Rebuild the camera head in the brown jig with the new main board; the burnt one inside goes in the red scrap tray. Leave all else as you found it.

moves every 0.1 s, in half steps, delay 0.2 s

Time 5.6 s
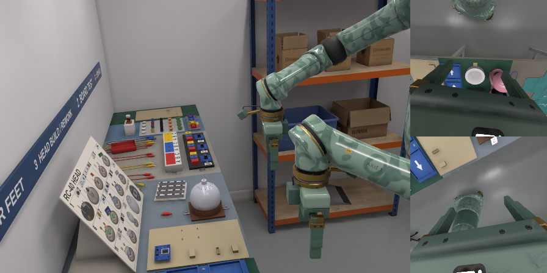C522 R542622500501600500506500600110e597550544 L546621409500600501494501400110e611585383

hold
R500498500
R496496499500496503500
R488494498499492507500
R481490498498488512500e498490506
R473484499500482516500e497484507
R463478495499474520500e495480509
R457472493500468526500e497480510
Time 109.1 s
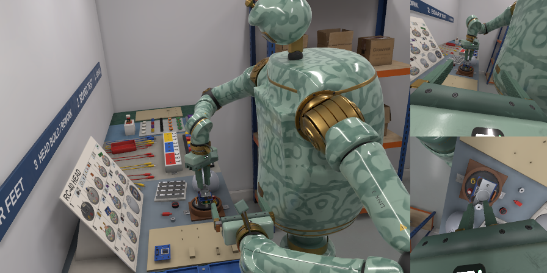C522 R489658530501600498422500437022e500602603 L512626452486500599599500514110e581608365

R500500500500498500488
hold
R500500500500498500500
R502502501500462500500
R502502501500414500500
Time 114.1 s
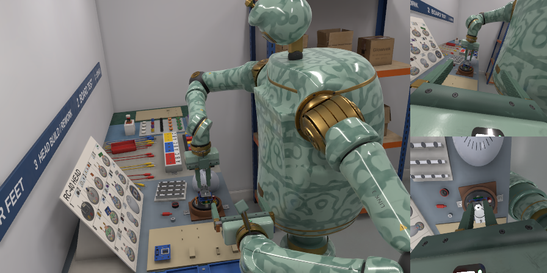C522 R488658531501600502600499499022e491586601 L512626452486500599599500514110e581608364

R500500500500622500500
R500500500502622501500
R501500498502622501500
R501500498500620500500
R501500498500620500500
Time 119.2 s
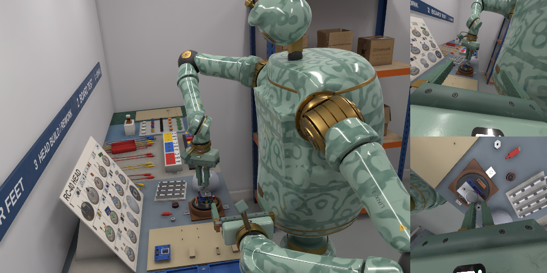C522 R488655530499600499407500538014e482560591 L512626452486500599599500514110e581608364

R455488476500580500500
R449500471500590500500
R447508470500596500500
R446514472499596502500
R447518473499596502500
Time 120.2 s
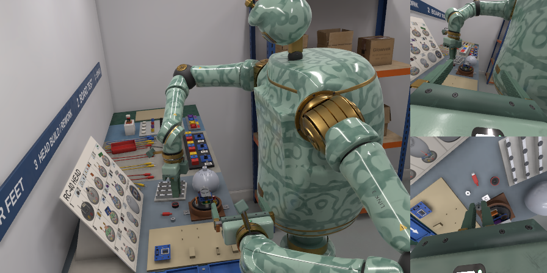C522 R463659516499600502537499593014e476574581 L512626452486500599599500514110e581608364

R447550473499594502500
R452560474499586502500
R467562484500558503500
R485556493500530503500
R496536499
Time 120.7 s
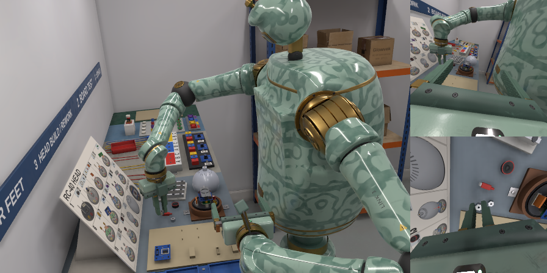C522 R451673510501600502590498543014e475588571 L512626452486500599599500514110e581608364

R500518500
hold
hold
R500502500500500500510
hold
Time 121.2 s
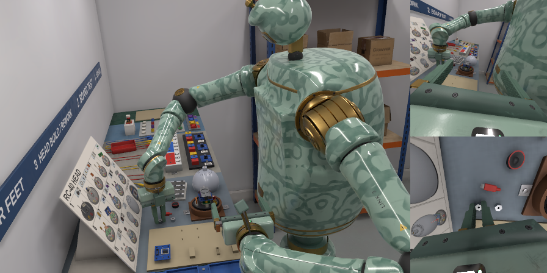C522 R450678510500600502592499539016e476591569 L512626452486500599599500514110e581608364

hold
hold
R502496501
R502486501
R502474501500500500517
R513454506500502500500
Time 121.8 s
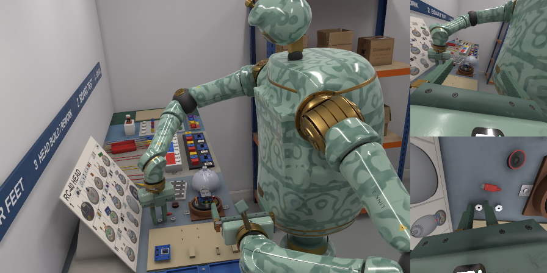C522 R450678510500600502592499539024e475591570 L512626452486500599599500514110e581608364

R531438510500506500500
R556430520500510500500
R579432530500514500500
R593440537500518500500
R599448539501520498500
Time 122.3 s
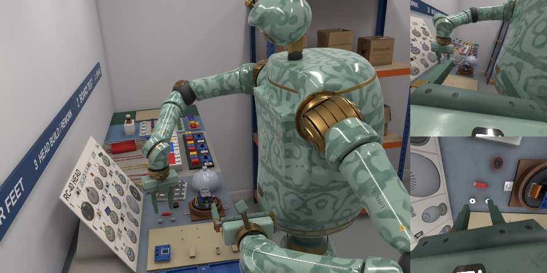C522 R458664513500600502594500534041e477582579 L512626452486500599599500514110e581608364

R602458539500520497500
R601468538500520497500
R584488532501516498500
R561506524501512498500
R533512514
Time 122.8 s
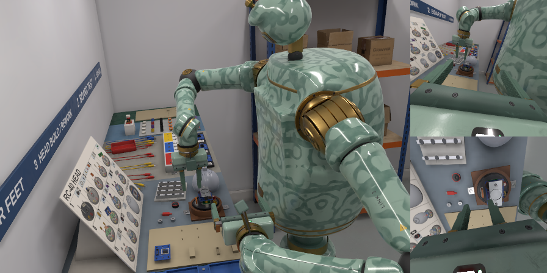C522 R483652522500600501598500517041e483579593 L512626452486500599599500514110e581608364

R513508506
hold
hold
R500500500
hold
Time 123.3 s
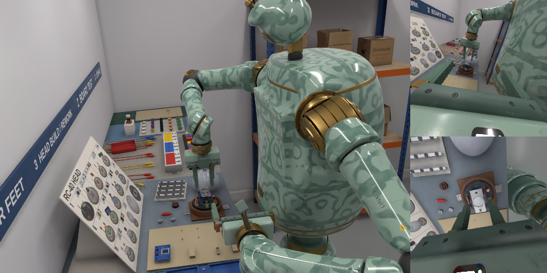C522 R489654525501600502599499514041e484580594 L512626452486500599599500514110e581608364

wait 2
R500516500500502500500
R500532500
R500528500
R500514500
hold
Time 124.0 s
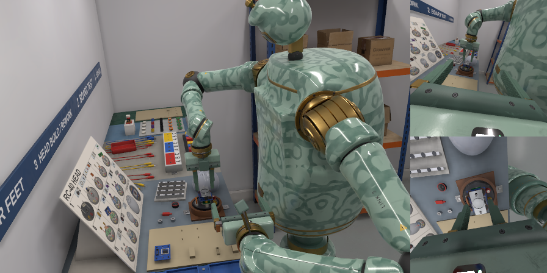C522 R489659525501600502599499513041e485583593 L512626452486500599599500514110e581608364

R502502501500500500481
R500500500
hold
hold
R500498500
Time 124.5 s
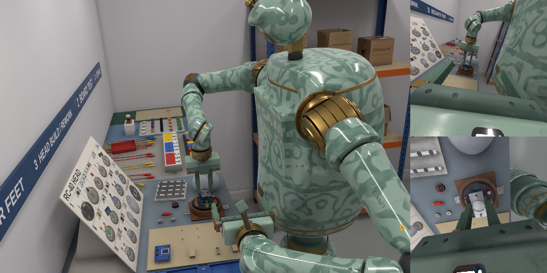C522 R489660525501600502599499513029e485583593 L512626452486500599599500514110e581608364

R500486500500500500504
R497470500
R483452502
R459446506
R424464511
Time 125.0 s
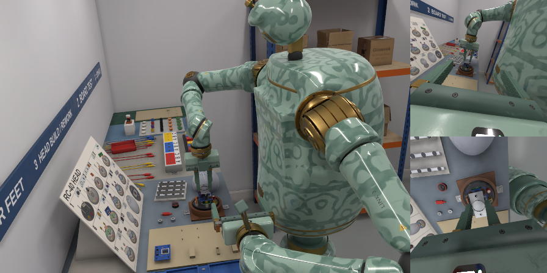C522 R488654525501600502599499513029e485580594 L512626452486500599599500514110e581608364

R398490515
R387516516
R388534517
R397554517
R405568516500498503500
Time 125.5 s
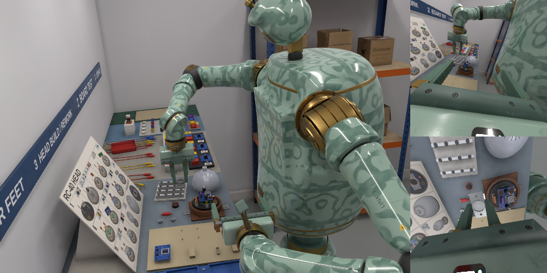C522 R463653528502600502599498513029e484577594 L512626452486500599599500514110e581608364

R423582512
R443590510
R468582508
R487564503
R497538500
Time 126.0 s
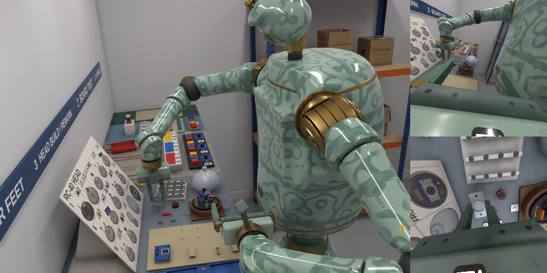C522 R445673531501600502599499514029e481587586 L512626452486500599599500514110e581608364

R500518500
R503506500
hold
hold
hold
R503500500500500500512
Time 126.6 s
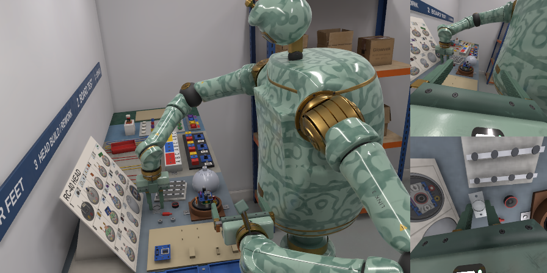C522 R445678532500600502599500514029e481590584 L512626452486500599599500514110e581608364

hold
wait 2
R500496500
R500484500
R504470498500500500515
R518450497
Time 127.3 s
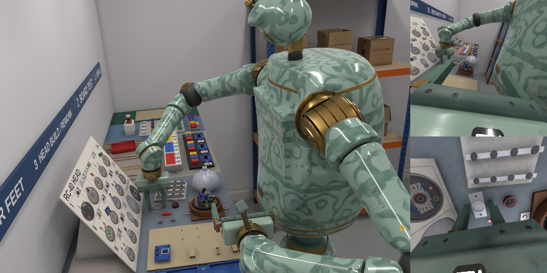C522 R445678531500600502599500514041e481589585 L512626452486500599599500514110e581608364

R536436493
R566430489
R590434488
R605440485
R611450484
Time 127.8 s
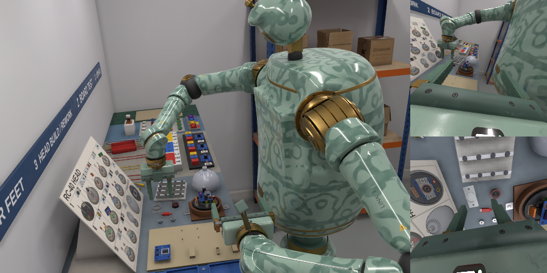C522 R455663530500600502599500514056e483581592 L512626452486500599599500514110e581608364

R615460482
R613470484
R595490487
R569508491
R538512495
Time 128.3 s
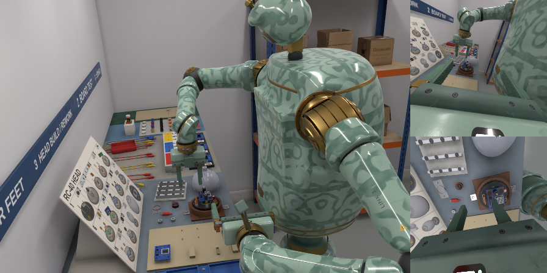C522 R484653525499600502599500514056e485579595 L512626452486500599599500514110e581608364

R514508499e497500495
hold
hold
hold
R498516499
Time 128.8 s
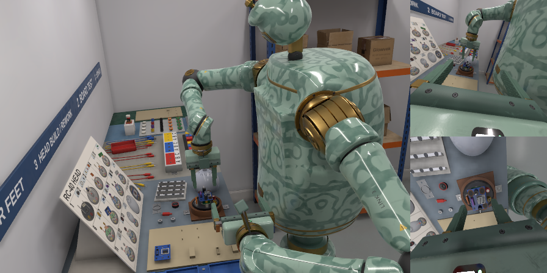C522 R489654525500600502599499514056e484580594 L512626452486500599599500514110e581608364

R498532499
R500542500
R500540500
R500528500
R500514500
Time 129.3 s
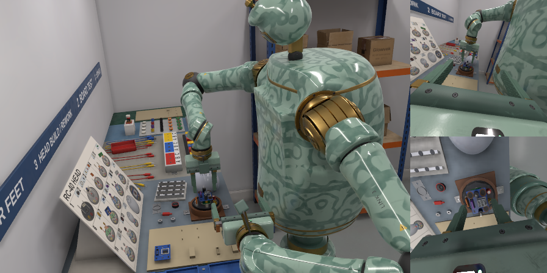C522 R489661525501600502599499514056e484584593 L512626452486500599599500514110e581608364

hold
R502502501
R502500501500500500482
hold
hold
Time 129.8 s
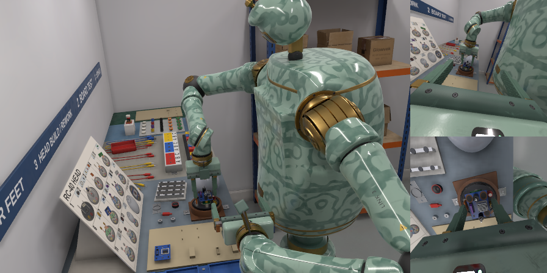C522 R489664525500600502599499514054e484585592 L512626452486500599599500514110e581608364

hold
R500496500
R500486500
R500472500500500500504
R501462498
R500454497
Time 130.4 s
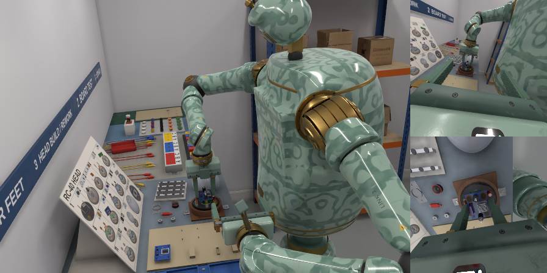C522 R489661525500600502599499514045e484584593 L512626452486500599599500514110e581608364

R495442493
R487430484
R465432461
R444444439
R428472424
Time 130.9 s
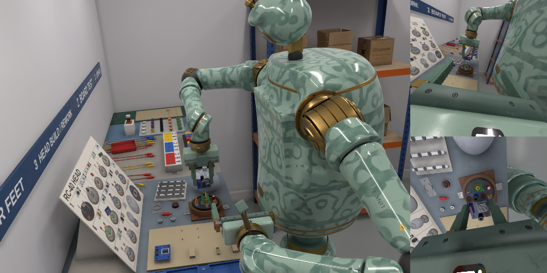C522 R487648522500600502599499514045e482575591 L512626452486500599599500514110e581608364

R425502418
R425530421
R430550425
R436570433
R444584442
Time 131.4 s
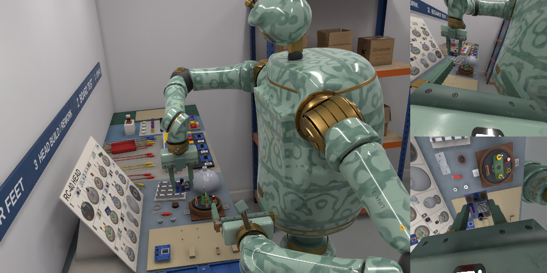C522 R469646503501600503599498514045e473576570 L512626452486500599599500514110e581608364

R457596458
R469602472
R483592486
R494574495
R499544502
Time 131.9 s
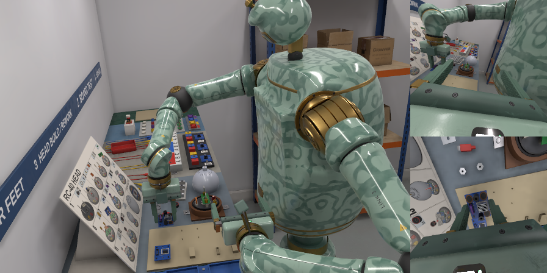C522 R457669490501600502599499514045e473590555 L512626452486500599599500514110e581608364

R500522503
hold
hold
hold
hold
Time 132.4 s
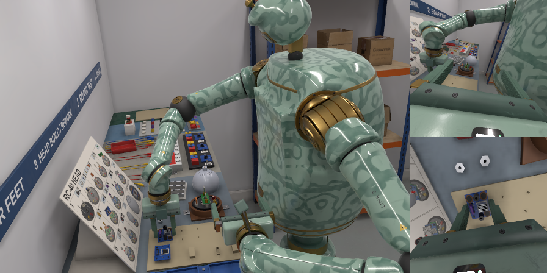C522 R457677490500600502599500514045e474594554 L512626452486500599599500514110e581608364

R500500500
hold
hold
hold
R500500500500500500511
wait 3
